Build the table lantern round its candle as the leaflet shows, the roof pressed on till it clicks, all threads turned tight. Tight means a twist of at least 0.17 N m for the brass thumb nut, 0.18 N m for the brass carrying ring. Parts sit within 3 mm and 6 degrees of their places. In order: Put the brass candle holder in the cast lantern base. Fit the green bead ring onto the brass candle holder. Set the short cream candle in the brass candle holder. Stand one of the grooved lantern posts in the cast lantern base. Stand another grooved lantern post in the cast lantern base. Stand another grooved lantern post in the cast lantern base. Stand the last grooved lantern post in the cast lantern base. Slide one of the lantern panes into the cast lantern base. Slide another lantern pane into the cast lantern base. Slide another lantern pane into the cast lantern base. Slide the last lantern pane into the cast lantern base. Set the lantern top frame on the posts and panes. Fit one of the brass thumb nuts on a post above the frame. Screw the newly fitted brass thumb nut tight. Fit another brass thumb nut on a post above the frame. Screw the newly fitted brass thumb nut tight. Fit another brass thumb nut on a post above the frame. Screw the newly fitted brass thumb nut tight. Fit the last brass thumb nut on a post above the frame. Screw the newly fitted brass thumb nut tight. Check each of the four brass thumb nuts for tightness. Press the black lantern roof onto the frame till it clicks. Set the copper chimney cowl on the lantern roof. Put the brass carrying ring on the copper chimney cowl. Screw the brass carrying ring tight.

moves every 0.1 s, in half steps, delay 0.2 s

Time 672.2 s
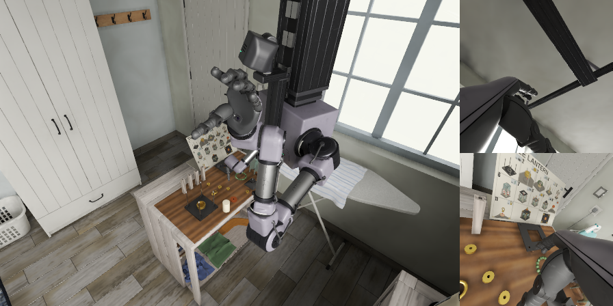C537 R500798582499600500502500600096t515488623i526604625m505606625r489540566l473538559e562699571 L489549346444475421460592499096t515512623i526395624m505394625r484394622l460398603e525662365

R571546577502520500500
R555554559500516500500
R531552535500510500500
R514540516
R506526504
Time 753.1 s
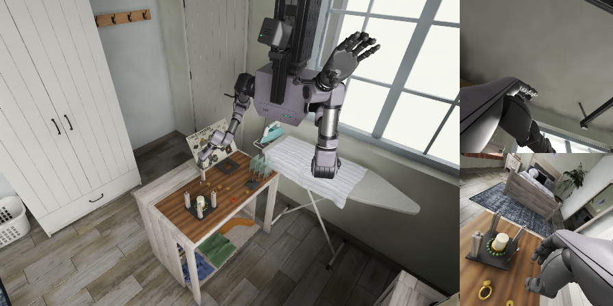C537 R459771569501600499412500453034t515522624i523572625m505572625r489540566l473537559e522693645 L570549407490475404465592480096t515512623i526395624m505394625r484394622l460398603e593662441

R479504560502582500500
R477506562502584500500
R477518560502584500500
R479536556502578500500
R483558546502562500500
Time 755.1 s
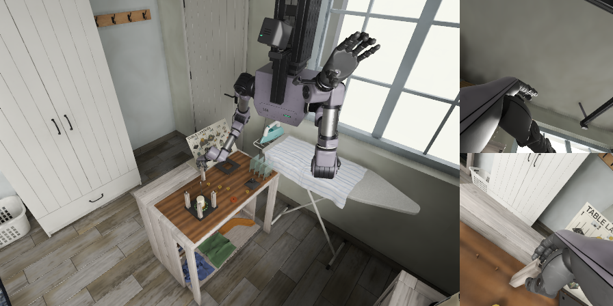C537 R450800595500600501428500570034t515523624i523572625m505572625r489540566l473537559e520709626 L570549407490475404465592480096t515512623i526395624m505394625r484394622l460398603e592662441

R500512500
hold
hold
hold
Rt500504500i500498500m500497500
Rt500505500i500497500m500496500
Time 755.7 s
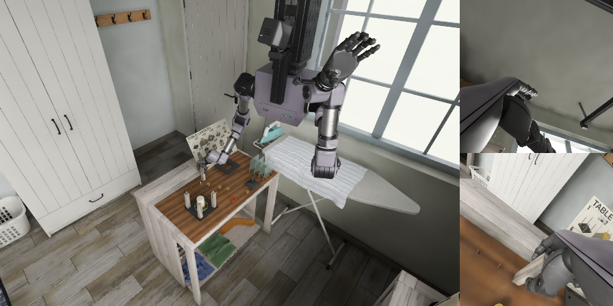C537 R450805595500600500428499569034t515523624i523572625m505572625r489540566l473537559e520711622 L570549407490475404465591480096t515512623i526395624m505394625r484394622l460398603e592662441

Rm500496500
Rt500504500i500497500m500496500
Rt500503500i500497500m500496500
Rt500503500i500497500m500496500
Rt500503500i500497500m500496500
Rt500503500i500497500m500495500
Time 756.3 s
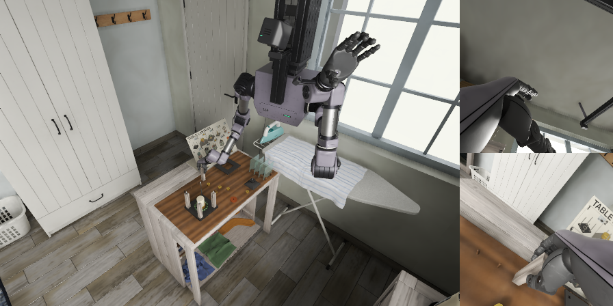C537 R450805595500600500428500569023t515529624i522567625m505566625r489540566l473537559e520711622 L570549407490475404465592480096t515512623i526395624m505394625r484394622l460398603e593662441

Rt500499500i500497500m500501500
Ri500497501
Rt500502499i500501500m500498499
Rt501513497i500497499m500493498r500500499l500500499
Rt502522493i499493497m500489496r500500497l500500497
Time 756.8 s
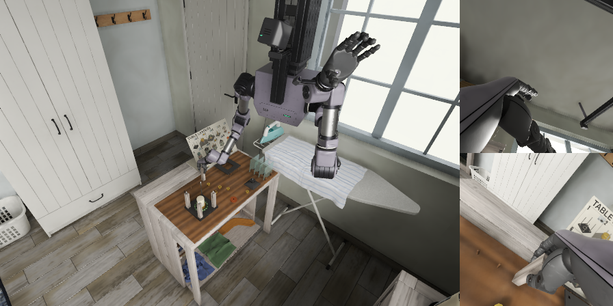C537 R450805595500600500428499569021t515528625i522564625m505565625r489540566l473537559e520711622 L570549407490475404465591480096t515512623i526395624m505394625r484394622l460398603e593662441

Rt502526491i499488496m500487495
R500494500t502524491r500500497
R500482500r500500497l500500498
R498462500l500500498
R498442500r500500497l500500498
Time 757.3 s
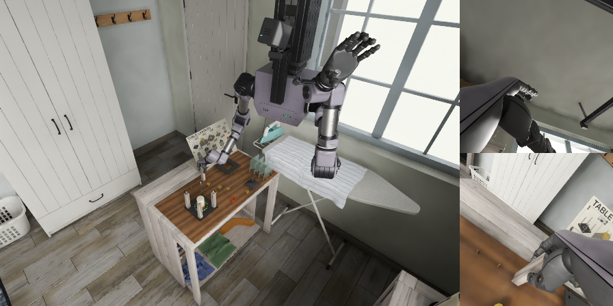C537 R450805595500600500428500570016t515532624i522564625m505563625r489540563l473537556e520711622 L570549407490475404465592480096t515512623i526395624m505394625r484394622l460398603e593662441

R500424492500484500500r500501497l500501498
R500412480500460498500
R499420470500440498500m500487494r500501498l500501498
R499442464500426500500
R503462460498420500500r500501498l500501498
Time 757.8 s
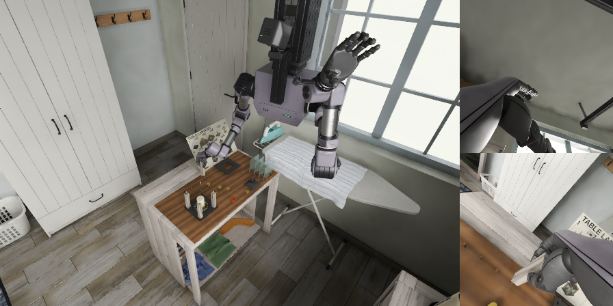C537 R450788593500600500420500560016t515532624i522564625m505563625r488541558l473538554e520705633 L570549407490475404465592480096t515512623i526395624m505394625r484394622l460398603e593662441

R503472460498420500500
R499474460498420500500
R499476460498418500500
R501476460498418500500
R501476460498420500500
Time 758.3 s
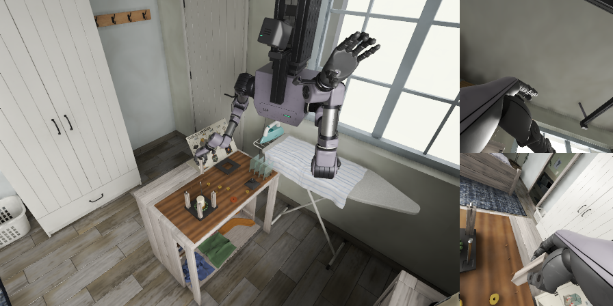C537 R450777583500600501400500493016t515532624i522564625m505563625r488542556l472539551e517693645 L570549407490475404465592480096t515512623i526395624m505394625r484394622l460398603e593662441

R501474458498418498500
R499474460498420498500
R499474460498418500500
R499474460500418500500
R499474458500418500500
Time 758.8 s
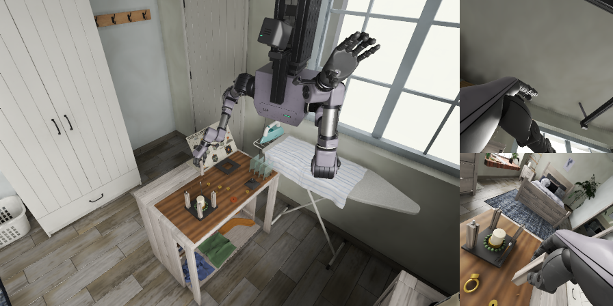C537 R451770572500600500431500428016t515532624i522564625m505563625r488542556l472539551e500681652 L570549407490475404465591480096t515512623i526395624m505394625r484394622l460398603e592662441

R499474460498422498500
R499474462500424498500
R495476462500426500500
R497478462500428500500
R499476462500424498500
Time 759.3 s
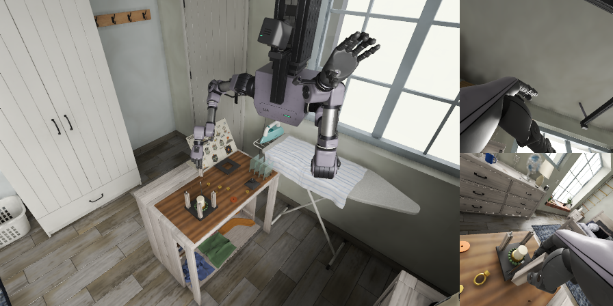C537 R451764562500600500496500400016t515532624i522564625m505563625r488542556l472539551e473667647 L570549407490475404465591480096t515512623i526395624m505394625r484394622l460398603e592662441

R499476460500422498500
R499492462500428498500
R501510468500438498500
R502522480500464498500
R498524490500484498500
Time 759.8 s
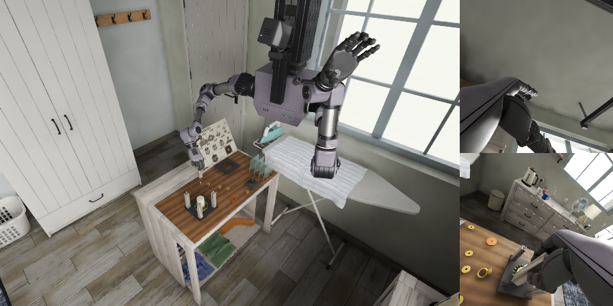C537 R451759552499600500560500420016t515532624i522564625m505563625r488542556l472539551e465674636 L570549407490475404465591480096t515512623i526395624m505394625r484394622l460398603e592662441

R498516498
hold
hold
hold
hold
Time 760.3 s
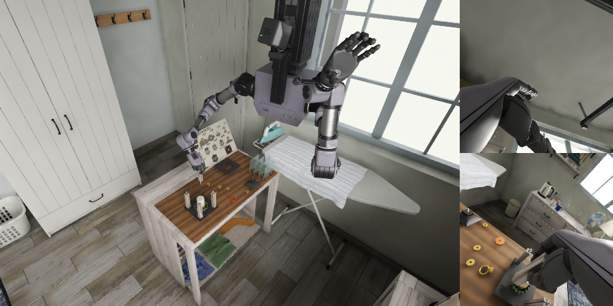C537 R452763550501600499573499431016t515532624i522564625m505563625r488542556l472539551e471688629 L570549407490475404465591480096t515512623i526395624m505394625r484394622l460398603e592662441

R500506500498494502500
R500510498496488502500t502522492m500486494r500501500l500501500
R500514498
R498514500
R498516502
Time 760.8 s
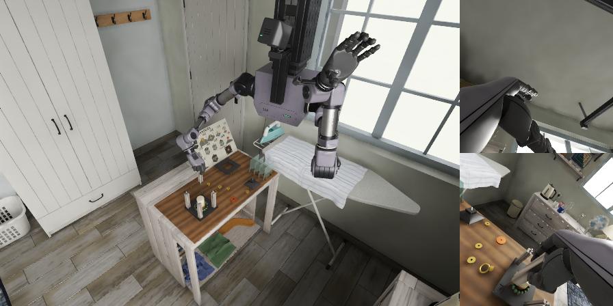C537 R452765549500600498576499435016t515532624i522564625m505563625r488543556l472540551e472690628 L570549407490475404465592480096t515512623i526395624m505394625r484394622l460398603e592662441

R500516500
R500516500500498500500
R500512500
R500508500
hold
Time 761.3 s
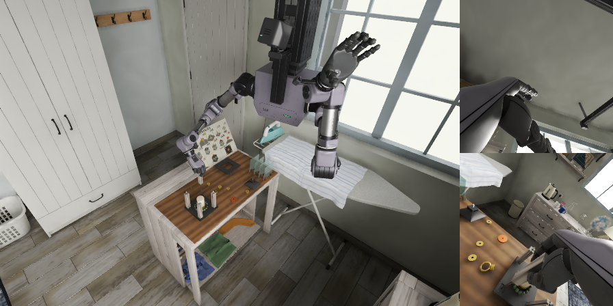C537 R451769549500600498577498436016t515532624i522564625m505563625r488543556l472540551e474694626 L570549407490475404465592480096t515512623i526395624m505394625r484394622l460398603e592662441

hold
hold
R500510500
R500522500
R500532498
R500542500
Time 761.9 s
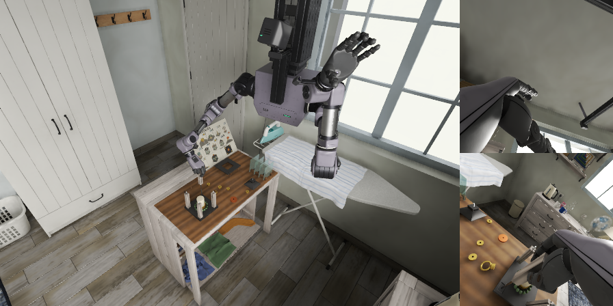C537 R451770550500600498577499436016t515532624i522564625m505563625r488543556l472540551e476695625 L570549407490475404465591480096t515512623i526395624m505394625r484394622l460398603e592662441

R500554500
R500566500
R500570500
R500568500
R500568502
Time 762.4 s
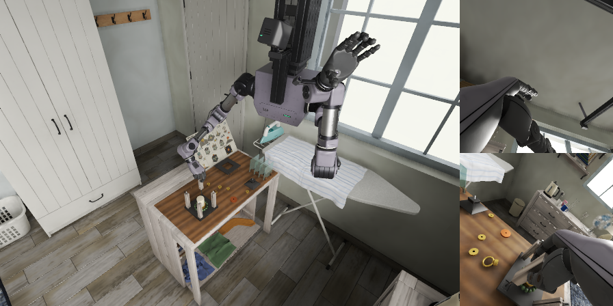C537 R451783549500600497577498436016t515532624i522564625m505563625r488543556l472540551e481704617 L570549407490475404465591480096t515512623i526395624m505394625r484394622l460398603e592662441

R500560500
R500544500
R500526500
R500518500
R500514500
